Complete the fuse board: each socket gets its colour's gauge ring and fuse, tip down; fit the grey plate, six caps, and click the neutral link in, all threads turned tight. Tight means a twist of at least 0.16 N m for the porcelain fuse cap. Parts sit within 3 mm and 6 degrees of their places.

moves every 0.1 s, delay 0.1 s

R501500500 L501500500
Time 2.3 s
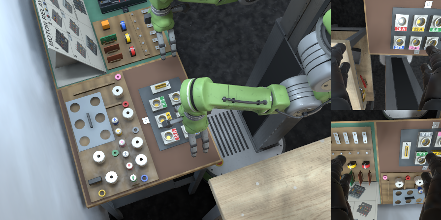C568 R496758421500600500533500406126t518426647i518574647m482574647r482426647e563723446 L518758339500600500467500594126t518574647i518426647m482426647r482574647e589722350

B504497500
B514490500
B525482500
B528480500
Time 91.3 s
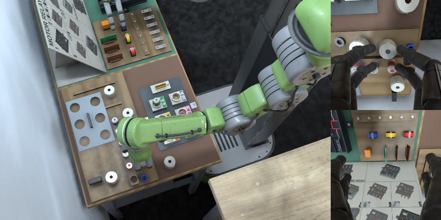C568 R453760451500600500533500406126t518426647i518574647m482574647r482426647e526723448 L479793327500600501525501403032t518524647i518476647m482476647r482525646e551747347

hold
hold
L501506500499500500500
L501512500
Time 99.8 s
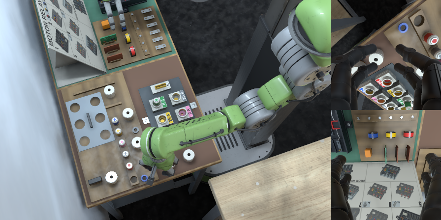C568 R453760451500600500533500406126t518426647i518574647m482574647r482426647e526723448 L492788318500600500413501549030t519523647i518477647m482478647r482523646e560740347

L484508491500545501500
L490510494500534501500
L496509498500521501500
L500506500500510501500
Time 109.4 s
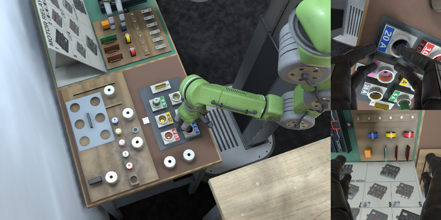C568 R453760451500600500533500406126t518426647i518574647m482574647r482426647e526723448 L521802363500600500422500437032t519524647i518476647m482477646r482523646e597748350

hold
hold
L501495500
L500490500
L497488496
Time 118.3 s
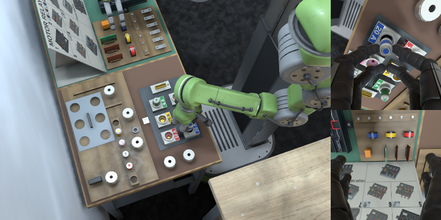C568 R453760451500600500533500406126t518426647i518574647m482574647r482426647e526723448 L517793358500600500435500424017t519516646i518483646m482492644r482508644e592748353

L501503499
L501504500
L501506500
L500507500
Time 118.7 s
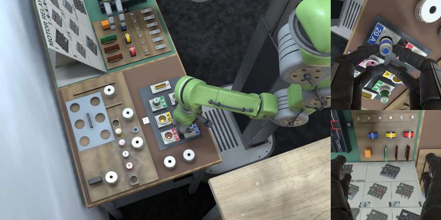C568 R453760451500600500533500406126t518426647i518574647m482574647r482426647e526723448 L517795358500600500435500424017t519516646i518483646m482492644r482508644e592749353

L501507500
L501506500
hold
hold
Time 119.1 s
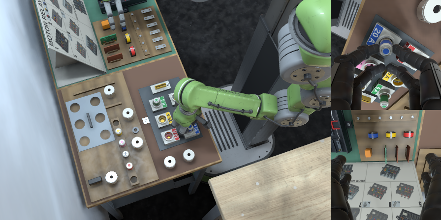C568 R453760451500600500533500406126t518426647i518574647m482574647r482426647e526723448 L517797358500600500435500424017t519516646i518483646m482492644r482508644e593749353

hold
Lt500497499i500505499
Lt500499500i500501500
L501500500t500501500i500499500m500499500r500501500
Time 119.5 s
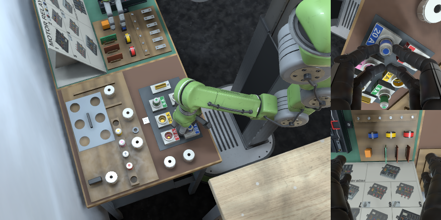C568 R453760451500600500533500406126t518426647i518574647m482574647r482426647e526723448 L517797358500600500435500424017t519516647i518483647m482492644r482508644e593749353

Lt500502500i500498500m500498500r500502500
Lt500502499i500498499m500497500r500503500
Lt500503499i500497499m500496500r500504500
Lt500505500i500496500m500490502r500509502
Lm500489502r500510502
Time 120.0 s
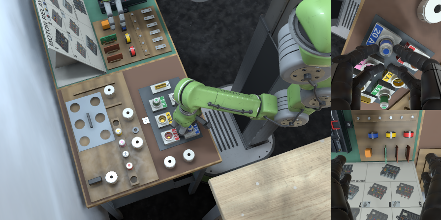C568 R453760451500600500533500406126t518426647i518574647m482574647r482426647e526723448 L517798358500600500435500424024t519520646i518480646m482489644r482512644e593749353

Lm500491502r500509502
Lm500494501
Lm500497501r500503501
Lm500498501
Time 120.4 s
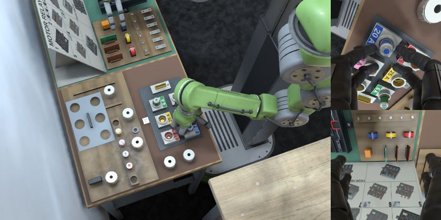C568 R453760451500600500533500406126t518426647i518574647m482574647r482426647e526723448 L517798358500600500435500424030t519523646i518478647m482478646r482522647e593749353

hold
Lr500501500
hold
L501495500
L501487500
L495481500500501500500
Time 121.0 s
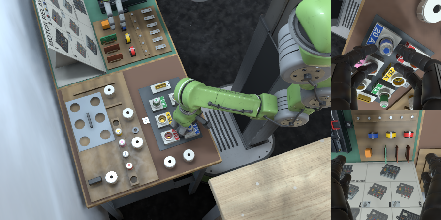C568 R453760451500600500533500406126t518426647i518574647m482574647r482426647e526723448 L517795358500600500435500424030t519523647i518477647m482477647r482523646e592749353

L483476499500503500500
L466479498500505500500
L450488498500506500500
L440495498500507500500
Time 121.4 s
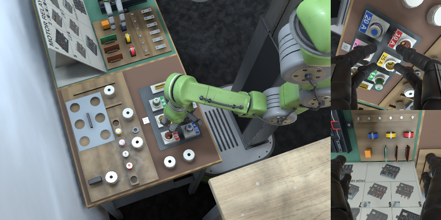C568 R453760451499600500533500406126t518426647i518574647m482574647r482426647e526723448 L504787357500600500430500429030t519523647i518477647m482477647r482523646e577747354

L437497497500507500500
L438498497500507500500
L439499497500508501500
L440501496500508502500
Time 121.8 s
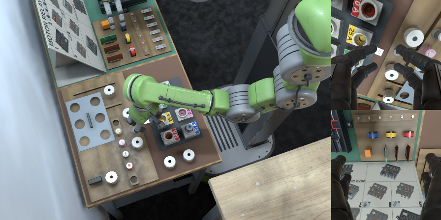C568 R453760451500600500533500406126t518426647i518574647m482574647r482426647e526723448 L476787357502600500422501437030t519523647i518477647m482477647r482523646e550744355

L443505497500507502500
L456509498500505502500
L474512498500503502500
L489511499500502502500
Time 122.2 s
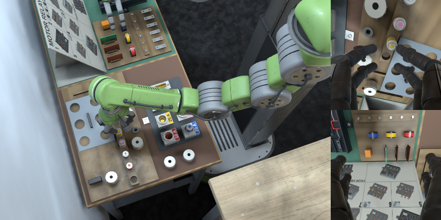C568 R453760451500600500533500406126t518426647i518574647m482574647r482426647e526723448 L457791356502600500418501443030t519523647i518477647m482477647r482523646e533739355

L498506500
hold
hold
hold
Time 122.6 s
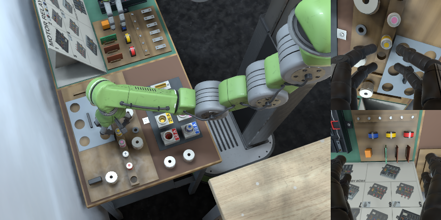C568 R453760451499600500533500406126t518426647i518574647m482574647r482426647e527723448 L456792356500600500417500444030t519523647i518477647m482477647r482523646e533740355

hold
hold
L501500499
hold
hold
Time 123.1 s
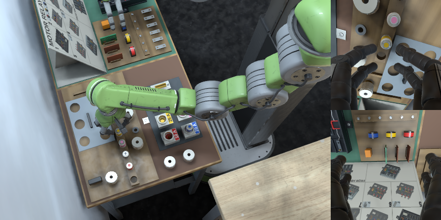C568 R453760451500600500533500406126t518426647i518574647m482574647r482426647e526723448 L456793356500600500417500444030t519523647i518477647m482477647r482523646e533740354

hold
L501504500
L501510500
L501512500
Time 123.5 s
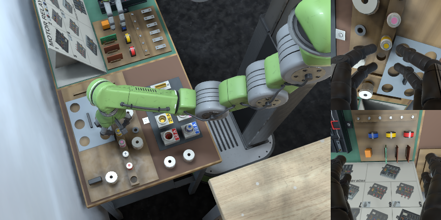C568 R453760451500600500533500406126t518426647i518574647m482574647r482426647e526723448 L456795356500600500417500444030t519523647i518477647m482477647r482523646e533740355

L501512500
L501508499
L502505499
hold
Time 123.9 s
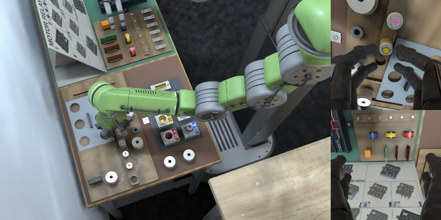C568 R453760451500600500533500406126t518426647i518574647m482574647r482426647e526723448 L456799356500600500417500444030t519523647i518477647m482477647r482523646e533741354

L501500500
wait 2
Lt500497500i500503500m500503500r500497500
Lt500495500i500505500m500505500r500495500
Li500505500m500505500
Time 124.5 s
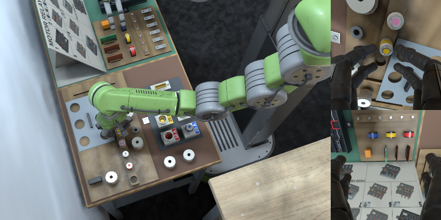C568 R453760451500600500533500406126t518426647i518574647m482574647r482426647e526723448 L456799356500600500417500444025t519521647i518479647m482479647r482521647e533741354

Lt500495500i500505500m500505500r500495500
Lt500495500i500505500m500505500r500495500
Lt500498499i500503499m500503499r500497499
Lt500496498i500508497m500507497r500494497
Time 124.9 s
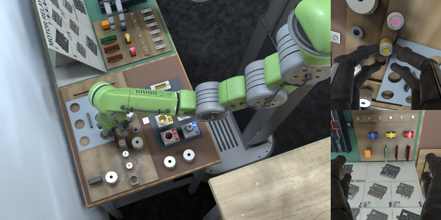C568 R453760451500600500533500406126t518426647i518574647m482574647r482426647e526723448 L456799356500600500417500444018t519517647i518483647m482485647r482515646e533741354

Lt500495498i500509496r500494497
Lt500494498i500509497m500506498r500494498
hold
Lt500494498
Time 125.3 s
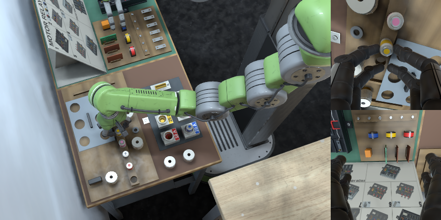C568 R453760451500600500533500406126t518426647i518574647m482574647r482426647e526723448 L456799356500600500417500444017t519517646i518484646m482491644r482509644e533741354

hold
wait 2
L501490500
L501479500
L502466500
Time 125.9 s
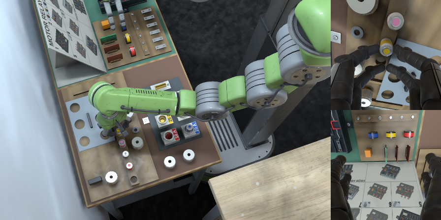C568 R453760451500600500533500406126t518426647i518574647m482574647r482426647e526723448 L456796356500600500417500444017t519517646i518484646m482492644r482508643e533740355

L505458501
L519464506500501500500
L536477512500502499500
L552489517500503499500
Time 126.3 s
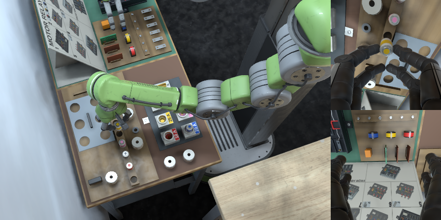C568 R453760451500600500533500406126t518426647i518574647m482574647r482426647e526723448 L461782357499600500417499445017t519517646i518484646m482492644r482508643e539739355

L561496520500504499500
L563503521500504499500
L558508520500504499500
L542519514500503498500
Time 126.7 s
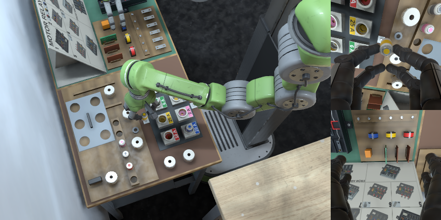C568 R453760451500600500533500406126t518426647i518574647m482574647r482426647e526722448 L486780366498600500414498449017t519517646i518484646m482492644r482508643e562744356

L524529507500502498500
L510530503
L503523501
L501513500
